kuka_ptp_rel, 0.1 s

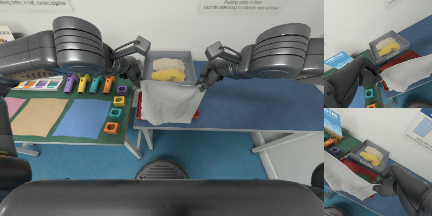R joints 105 59 -85 138 -108 79 -94, 373 -146 1072, 0 21 -98, 100 1 0, 0, tips 16 36 126, 24 48 125, 7 49 127, -10 43 56, -22 42 51. L joints 94 43 -72 135 68 -93 92, 376 85 1079, -1 -21 -98, -100 0 1, 0, tips 15 -44 125, 25 -48 125, 6 -49 125, -10 -43 56, -22 -42 51. Torso joints 301. Base. Head 0 55. Camera 80 -1 1378, 54 0 -84, 0 -100 0

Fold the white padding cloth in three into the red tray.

R: PTP_REL {A1 -0.31, A2 -0.28, A3 -0.11, A4 -0.99, A5 -0.27, A6 -0.35, A7 -0.67}
L: PTP_REL {A1 -0.34, A2 0.05, A3 -0.05, A4 -0.74, A5 -0.56, A6 0.64, A7 -0.72}
